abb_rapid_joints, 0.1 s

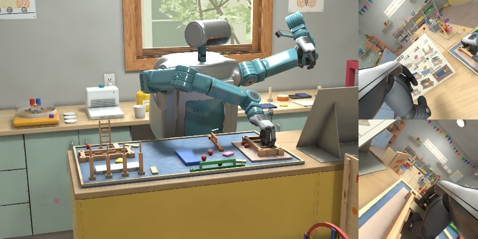R joints 117 -1 -114 86 48 -77 109, 635 34 32, 30 -5 -95, 94 -15 30, 7, tips 18 31 106, 18 62 108, 6 44 63. L joints 152 71 -90 116 97 -97 45, 447 327 288, 0 0 -100, -100 0 0, 17, tips 17 -24 106, 17 -70 107, 6 -44 75. Torso joints 176. Base. Camera 2159 -974 591, -89 38 -24, 39 92 -1
T_ROB_R: MoveAbsJ [116.8,-0.9,-113.6,85.7,48.2,-77.4,108.7], vmax, fine, tool0;
T_ROB_R: g_MoveTo 7.1;
T_ROB_R: Set_thumb [17.5,31.1,106.5];
T_ROB_R: Set_index [17.8,61.8,108.1];
T_ROB_R: Set_middle [6.4,44.5,63.0];
T_ROB_L: MoveAbsJ [151.7,71.4,-89.6,116.2,97.2,-97.4,45.2], vmax, fine, tool0;
T_ROB_L: g_MoveTo 17.4;
T_ROB_L: Set_thumb [17.4,-24.3,106.2];
T_ROB_L: Set_index [17.1,-70.0,107.5];
T_ROB_L: Set_middle [6.2,-43.6,74.6];
Set_torso [175.6];
Set_base [0.0,0.0,0.0];

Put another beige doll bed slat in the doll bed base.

T_ROB_R: MoveAbsJ [116.8,-0.8,-113.6,85.9,48.1,-77.4,108.8], vmax, fine, tool0;
T_ROB_R: g_MoveTo 0.0;
T_ROB_R: Set_thumb [17.3,35.5,104.5];
T_ROB_R: Set_index [19.0,55.3,105.2];
T_ROB_R: Set_middle [6.5,44.6,63.0];
T_ROB_L: MoveAbsJ [151.6,71.0,-89.5,116.0,97.3,-97.4,45.5], vmax, fine, tool0;
T_ROB_L: g_MoveTo 17.7;
T_ROB_L: Set_thumb [17.4,-24.1,106.3];
T_ROB_L: Set_index [16.9,-70.4,107.6];
T_ROB_L: Set_middle [6.2,-43.6,74.2];
Set_base [-0.1,-0.1,0.0];
